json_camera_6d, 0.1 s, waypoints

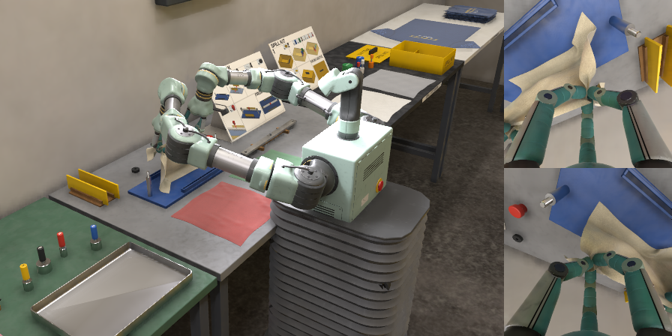R -212 -139 2056, -26 76 60, -56 39 -73, 6, tips 0 1 144, 12 10 144, -11 11 144. L -316 -66 1921, -26 76 60, -56 39 -73, 3, tips 0 8 144, 9 -6 143, -8 -6 142. Base. Camera 1822, 0 -88 -48
{"right": {"position": [-0.212, -0.139, 2.056], "rotation": [0.788, 0.522, -0.327, -0.560, 0.388, -0.732], "gripper": 0.006, "thumb": [0.000, 0.001, 0.144], "index": [0.012, 0.010, 0.144], "middle": [-0.011, 0.011, 0.144]}, "left": {"position": [-0.316, -0.066, 1.921], "rotation": [0.786, 0.525, -0.326, -0.562, 0.389, -0.730], "gripper": 0.003, "thumb": [0.000, 0.008, 0.144], "index": [0.009, -0.006, 0.143], "middle": [-0.008, -0.006, 0.142]}, "base": [0.000, 0.000, 0.000]}

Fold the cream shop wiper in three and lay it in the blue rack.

{"right": {"position": [-0.221, -0.126, 2.071], "rotation": [0.791, 0.518, -0.324, -0.558, 0.395, -0.730], "gripper": 0.011, "thumb": [0.000, 0.019, 0.132], "index": [-0.009, -0.005, 0.129], "middle": [0.011, -0.006, 0.127]}, "left": {"position": [-0.326, -0.053, 1.936], "rotation": [0.790, 0.520, -0.325, -0.557, 0.389, -0.734], "gripper": 0.007, "thumb": [0.000, -0.009, 0.133], "index": [-0.012, 0.007, 0.128], "middle": [0.010, 0.006, 0.129]}, "base": [0.000, 0.001, 0.000]}
